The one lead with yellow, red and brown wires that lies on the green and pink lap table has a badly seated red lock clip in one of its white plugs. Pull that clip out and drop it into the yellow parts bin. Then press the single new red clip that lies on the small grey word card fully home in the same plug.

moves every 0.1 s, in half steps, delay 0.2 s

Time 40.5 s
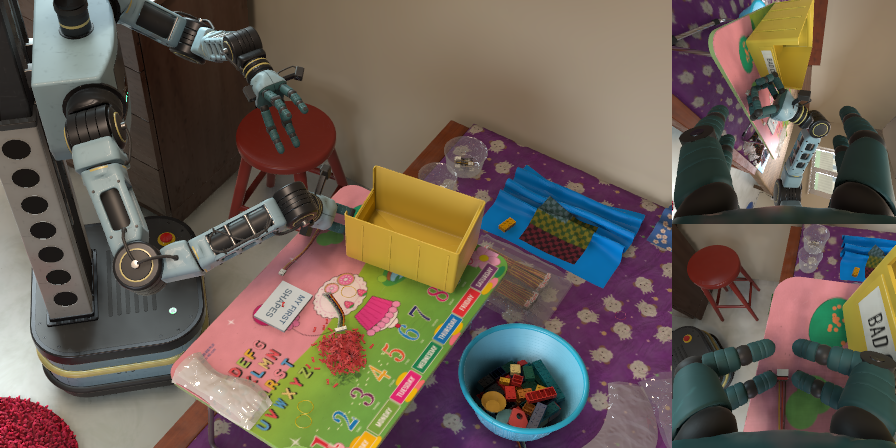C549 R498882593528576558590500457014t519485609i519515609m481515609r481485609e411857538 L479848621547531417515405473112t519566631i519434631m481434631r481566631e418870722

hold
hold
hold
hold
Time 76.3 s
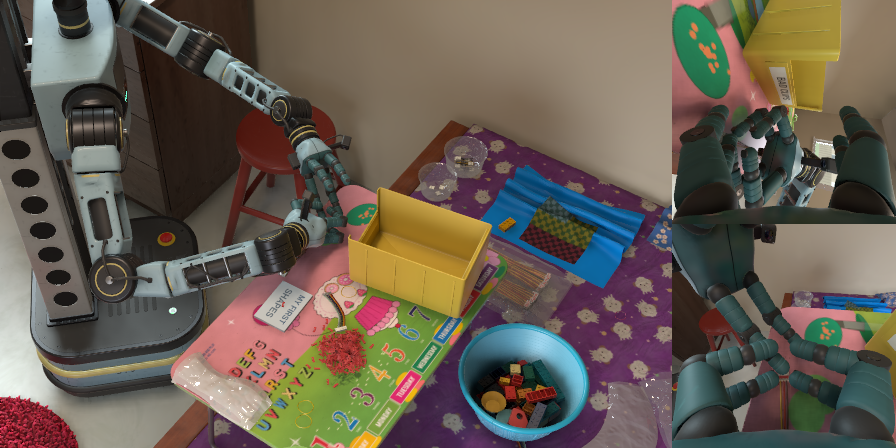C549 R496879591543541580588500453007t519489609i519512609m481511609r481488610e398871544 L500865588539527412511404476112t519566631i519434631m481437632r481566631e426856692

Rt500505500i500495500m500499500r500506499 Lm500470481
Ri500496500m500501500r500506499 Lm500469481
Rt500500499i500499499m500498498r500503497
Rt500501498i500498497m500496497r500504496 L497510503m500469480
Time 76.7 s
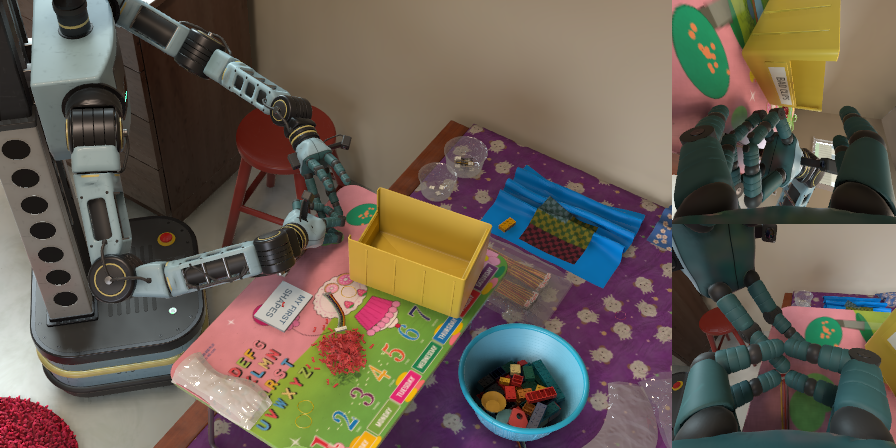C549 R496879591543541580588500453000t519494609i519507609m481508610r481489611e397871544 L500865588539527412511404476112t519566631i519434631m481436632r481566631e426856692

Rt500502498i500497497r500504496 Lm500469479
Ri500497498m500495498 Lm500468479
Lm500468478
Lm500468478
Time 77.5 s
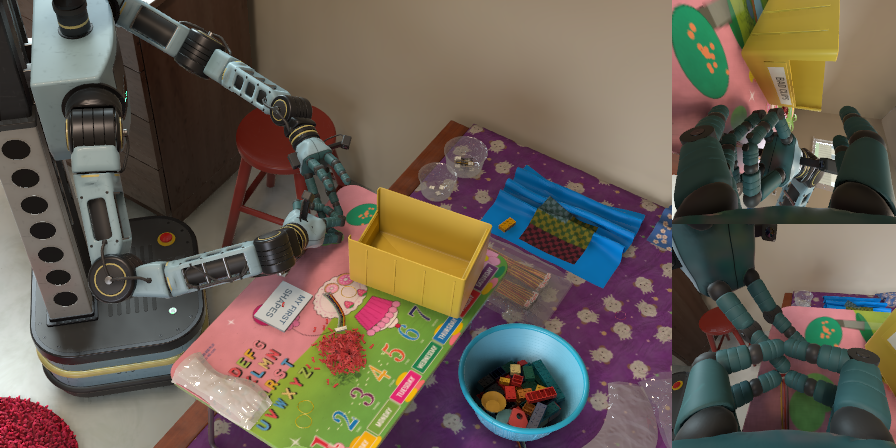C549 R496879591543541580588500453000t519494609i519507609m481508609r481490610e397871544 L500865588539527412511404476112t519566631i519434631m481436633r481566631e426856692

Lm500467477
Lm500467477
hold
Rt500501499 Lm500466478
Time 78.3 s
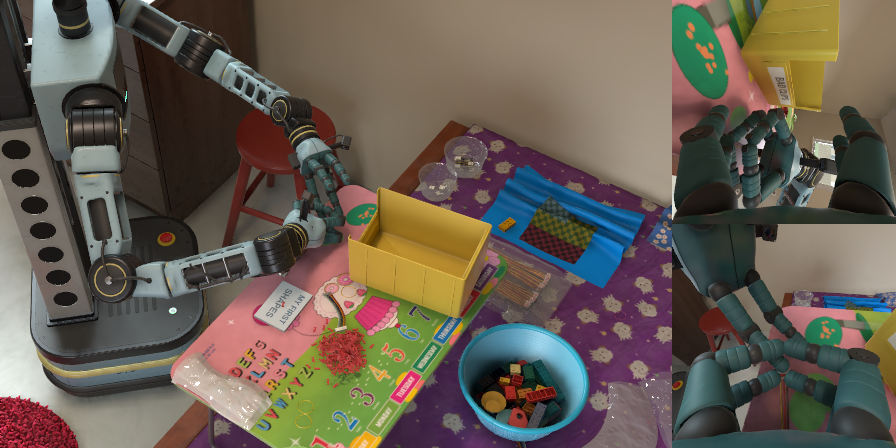C549 R496879591543541580588500453000t519494609i519507609m481508609r481489610e397871544 L500865588539526412511403476112t519566631i519434631m481435631r481566631e426856692

hold
hold
Lm500466477
Ri500498499
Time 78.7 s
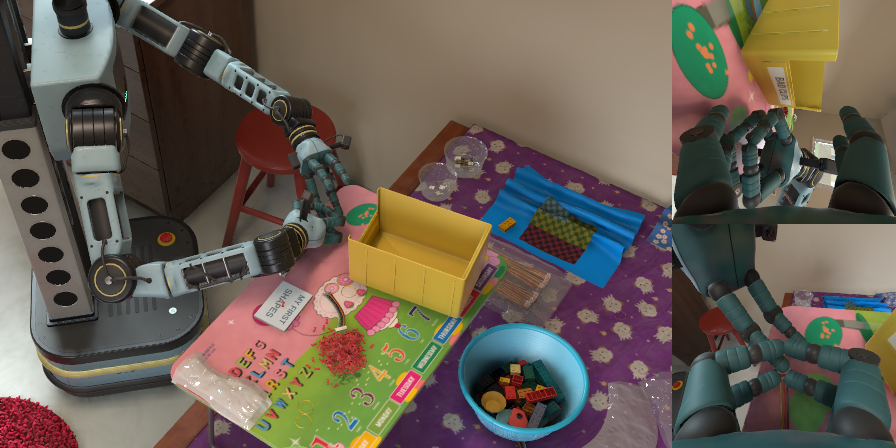C549 R496879591543541580588500453000t519494608i519507608m481508609r481489610e397871544 L500865588539526412511403476112t519566631i519434631m481435631r481566631e426856692

hold
hold
hold
hold
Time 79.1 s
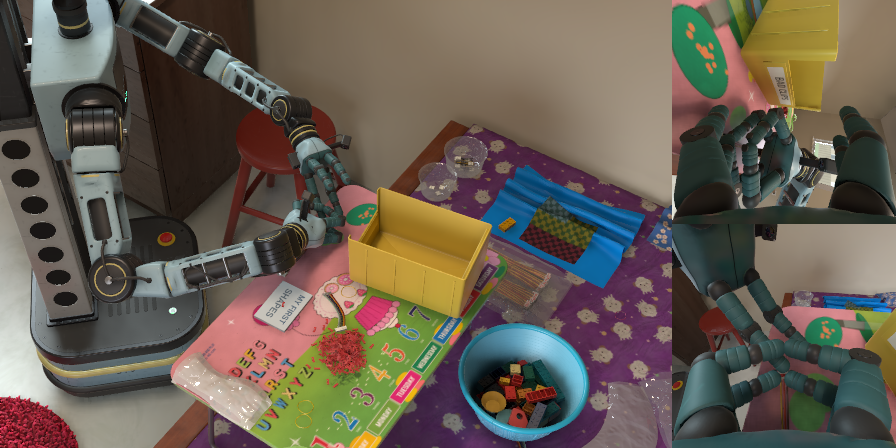C549 R496879591543541580588500453000t519494608i519507608m481508609r481489610e397871544 L500865588539526412511404476112t519566631i519434631m481435632r481566631e426856692

Lm500466475
hold
hold
hold
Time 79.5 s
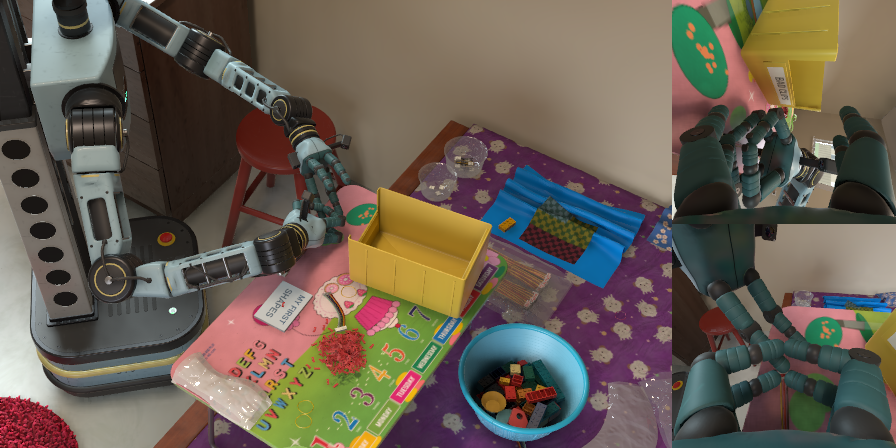C549 R496879591543541580588500453000t519494608i519507608m481508609r481489610e397871544 L500865588539526412511404476112t519566631i519434631m481435632r481566631e426856692

Lm500466474
Lm500466474
Lm500466475
Lm500467475
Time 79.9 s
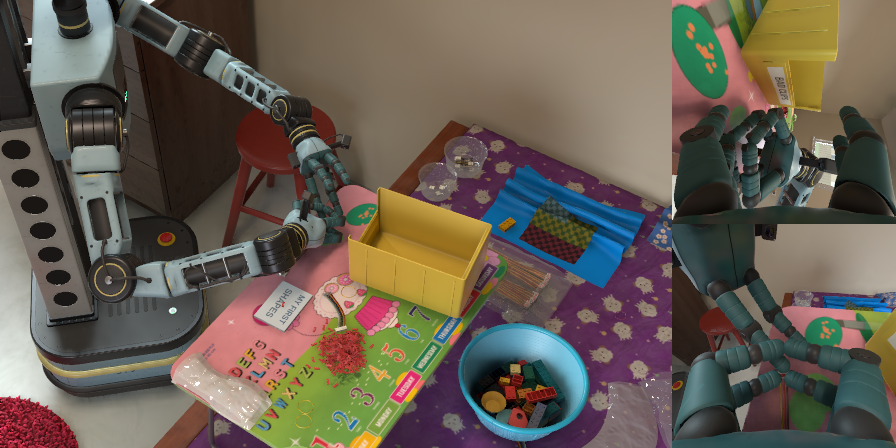C549 R496879591543541580588500453000t519494608i519507608m481508609r481490610e397871544 L500865588539526412511404476112t519566631i519434631m481435632r481566631e426856692

Lm500468476
Lm500469477
Lm500469479
hold
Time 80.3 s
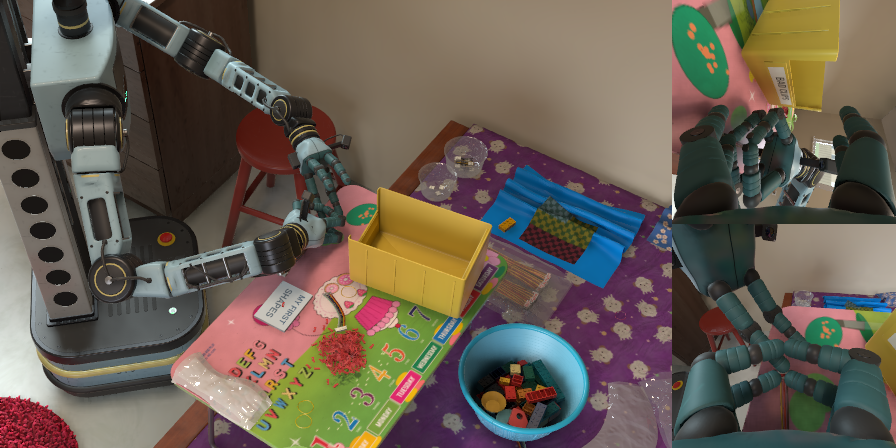C549 R496879591543541580588500453000t519494608i519507608m481508609r481489610e397871544 L500865588539527412511404476112t519566631i519434631m481435631r481566631e426856692

Lm500468480
hold
hold
hold
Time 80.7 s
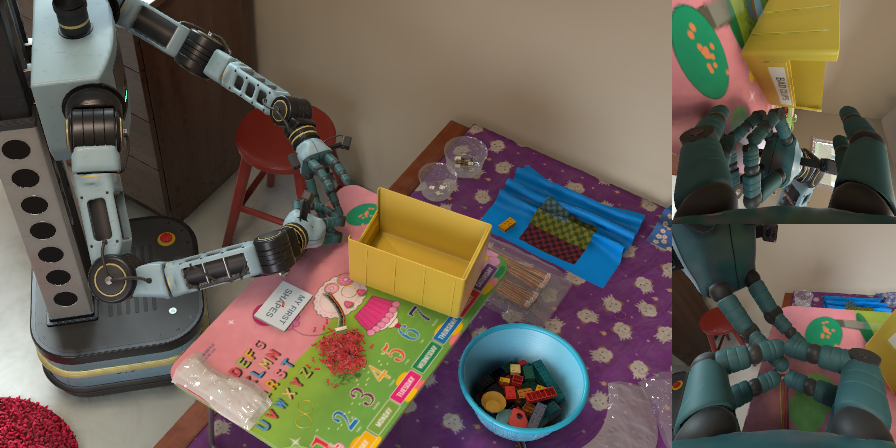C549 R496879591543541580588500453000t519494608i519507608m481508609r481489610e397871544 L500865588539526412511404476112t519566631i519434631m481435630r481566631e426856692

hold
Lm500468481
Lm500469482
Lm500470483
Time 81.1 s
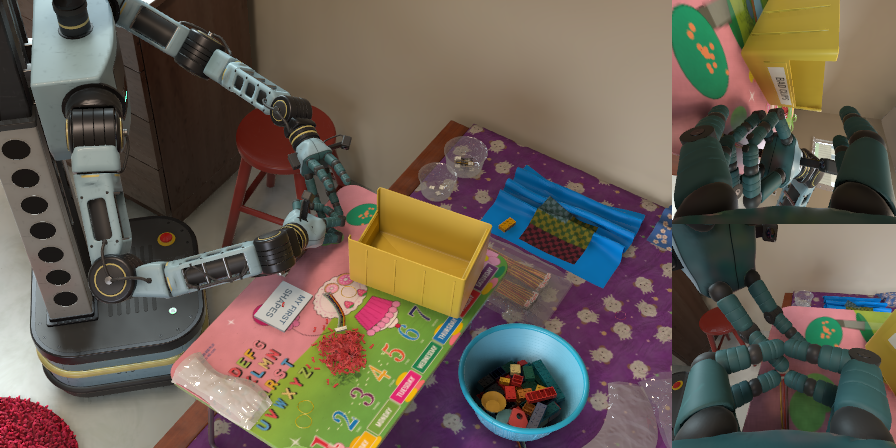C549 R496879591543541580588500453000t519494608i519507608m481508609r481489610e397871544 L500865588539526412511404476112t519566631i519434631m481435630r481566631e426856692

Lm500471482
hold
R500494503
R503480506 Lm500470480
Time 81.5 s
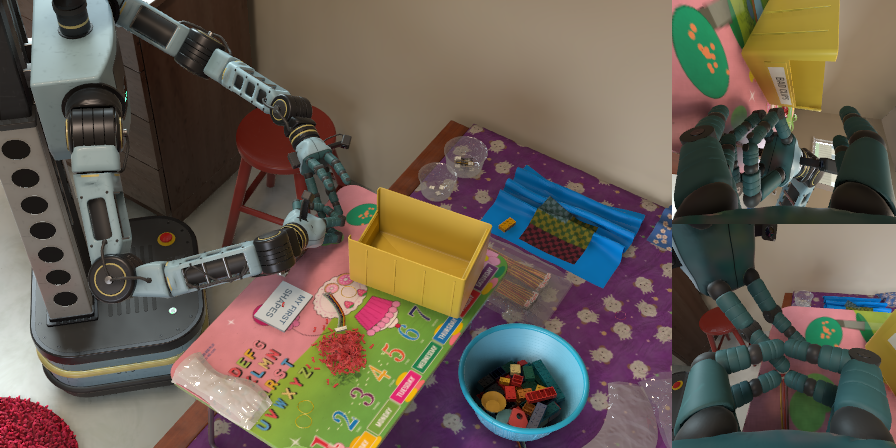C549 R496879591543541580588500453000t519494608i519507608m481508609r481490610e397871544 L500865588539527412511404476112t519566631i519434631m481435632r481566631e426856692

R504466510
R504468510 Lm500469479
Rr500503499
Ri500499499
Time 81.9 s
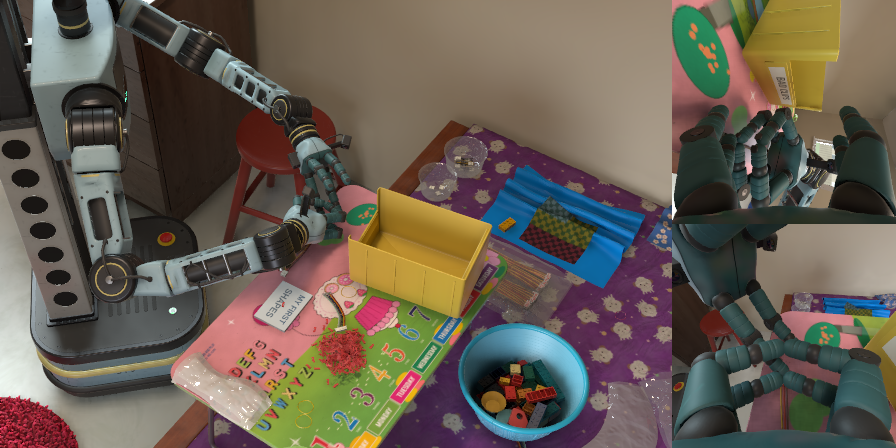C549 R497875592543541580588500453000t519494608i519507608m481506608r481492608e399870543 L500865588539527412511404475112t519566631i519434631m481435632r481566631e426856692

Lm500469479
hold
R499500499t500500499 Lm500468479
R497500497t500498500i500501500m500501500r500499500 Lm500468479
R497500494t500493500i500505500m500505500r500496500
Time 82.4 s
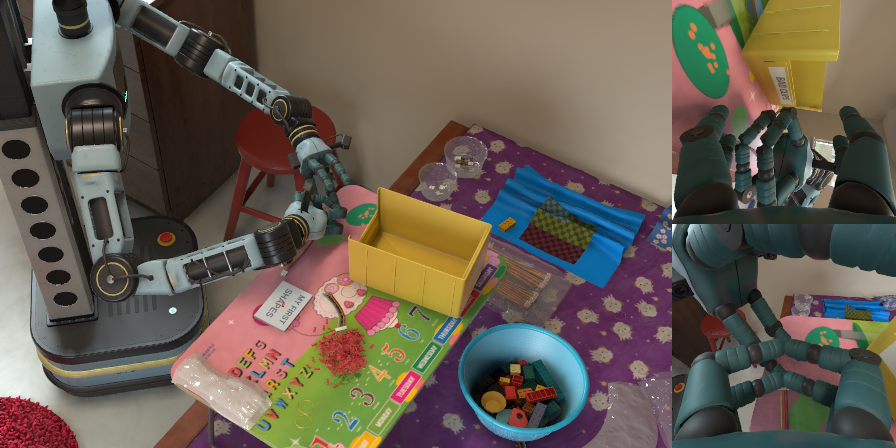C549 R497875592543541580588500453000t519494608i519507608m481506608r481493608e399870543 L500865588539527412511404476112t519566631i519434631m481435631r481566631e426856692

R496500496t500492501i500508501m500508501r500493501 Lm500468479
R497502497t500493501
R499506499
R500510500t500499500i500501500m500502500
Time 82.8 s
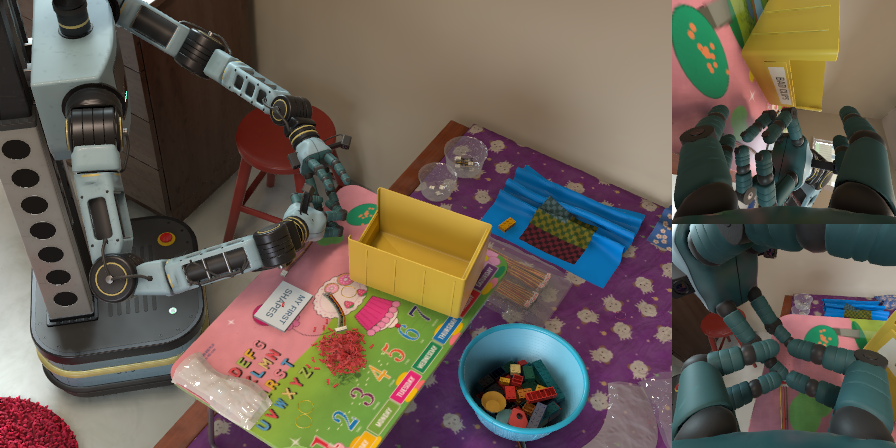C549 R496875591543541580588500453011t519486609i519513609m481512609r481488609e398870543 L500865588539527412511404476112t519566631i519434631m481435631r481566631e426856692

R500514500 Lm500468478
R500516500t500501500
R500516500
R500514500 Lm500467478
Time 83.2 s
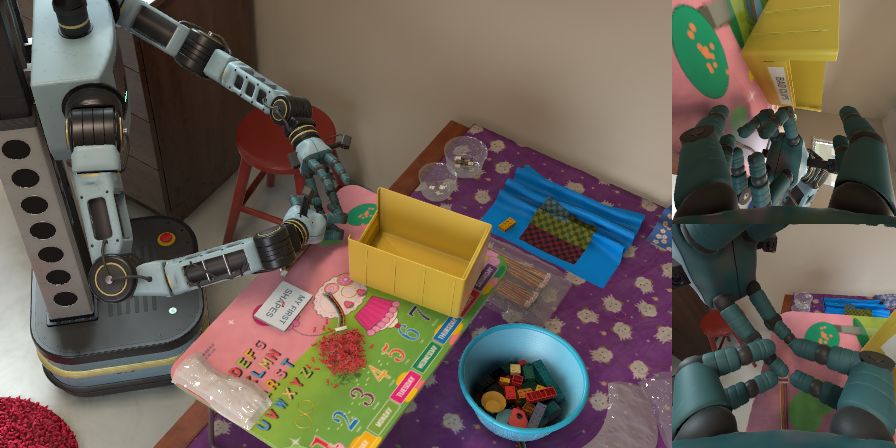C549 R496877591543541580588500453013t519485609i519515609m481514609r481486609e398870543 L500865588539527412511404476112t519566631i519434631m481435631r481566631e426856692

Lm500467479
hold
Lm500468480
hold
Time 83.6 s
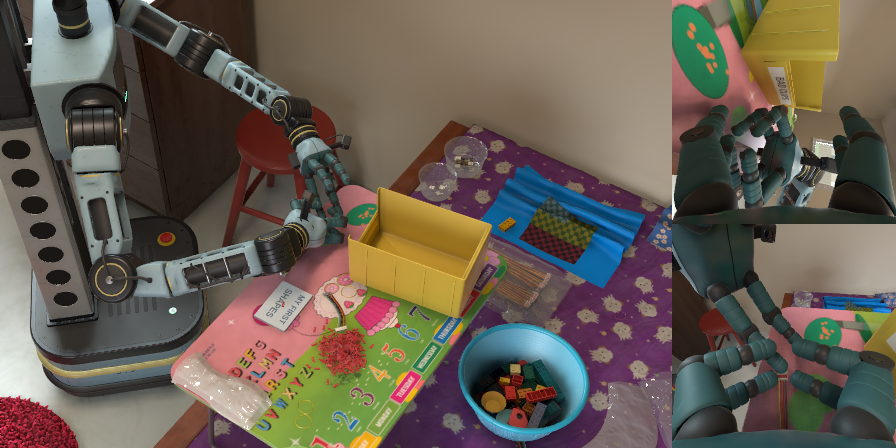C549 R497879591543541581588500453012t519486609i519515609m481514609r481486609e398871544 L500865588539526412511404476112t519566631i519434631m481435631r481566631e426856692

hold
R499500501t500505500i500495500m500495500r500505500
R496500501
Rt500505500i500495500m500495500r500505500 Lm500468478
Rt500505500i500495500m500495500r500505500
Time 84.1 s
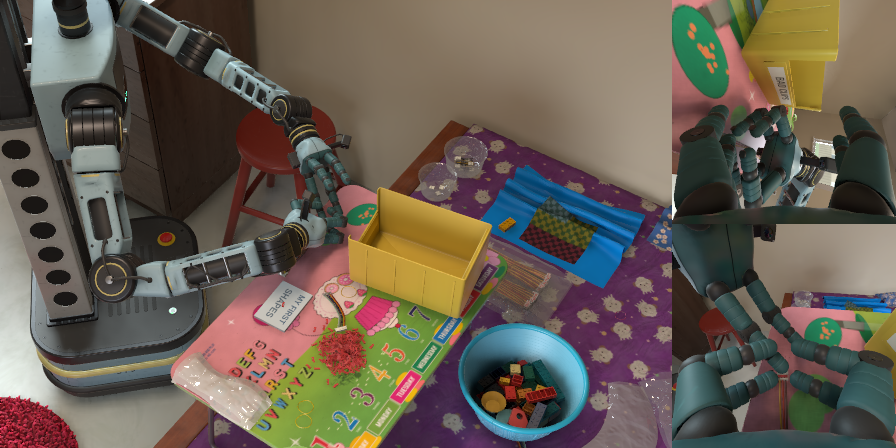C549 R496879591543541580588500453009t519488609i519513609m481512609r481487609e398871544 L500865588539527412511404476112t519566631i519434631m481435632r481566631e426856692

Rt500505500i500495500m500495500r500506499
Ri500495500m500499500r500506499 Lm500468477
Rt500501498i500498498m500497497r500504496
Rm500496496r500504496 Lm500468477
